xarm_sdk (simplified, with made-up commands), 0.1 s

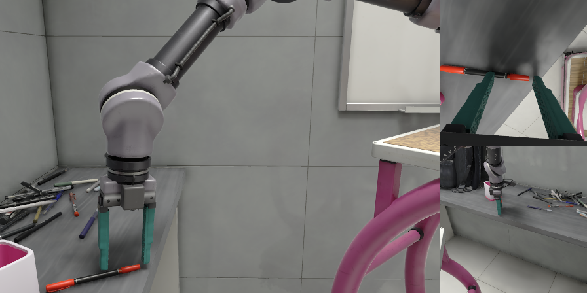R 548 541 26, 2 9 -100, -23 -97 -9, 57. Camera 8 790 350, 75 -63 -23, -64 -77 0
arm.set_servo_cartesian([547.6, 541.3, 26.1, -174.8, 0.3, -13.3])
arm.set_gripper_position(605)

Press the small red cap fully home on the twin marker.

arm.set_servo_cartesian([547.7, 542.3, 25.6, -174.8, 0.0, -12.5])
